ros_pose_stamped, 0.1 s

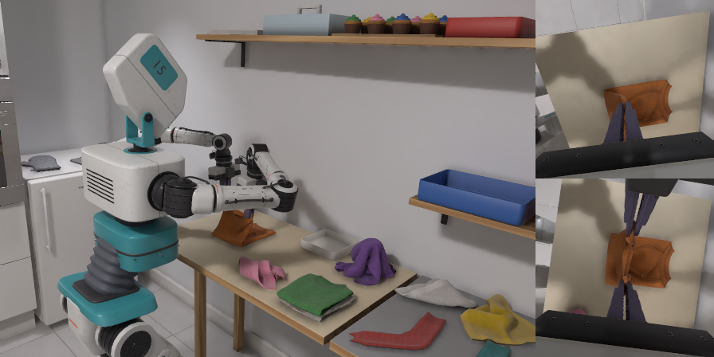R 489 -54 901, 2 17 -98, 100 0 2, 5. L 489 76 902, 2 -10 -100, 100 0 2, 6. Base. Camera -621 -1211 1514, 69 67 -28, 70 -71 4
right_pose: {position: {x: 0.4895, y: -0.0540, z: 0.9012}, orientation: {x: -0.704, y: -0.705, z: -0.069, w: 0.054}}
right_gripper: {position: 0.0055}
left_pose: {position: {x: 0.4886, y: 0.0764, z: 0.9021}, orientation: {x: 0.705, y: 0.707, z: -0.026, w: 0.043}}
left_gripper: {position: 0.0056}
base: {forward: 0.0000, left: 0.0000, turn_left: 0.000}

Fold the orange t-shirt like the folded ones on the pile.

right_pose: {position: {x: 0.5186, y: -0.0530, z: 0.8902}, orientation: {x: -0.704, y: -0.704, z: -0.066, w: 0.057}}
right_gripper: {position: 0.0000}
left_pose: {position: {x: 0.5197, y: 0.0773, z: 0.8911}, orientation: {x: 0.705, y: 0.707, z: -0.029, w: 0.040}}
left_gripper: {position: 0.0042}
base: {forward: -0.0001, left: 0.0000, turn_left: 0.000}
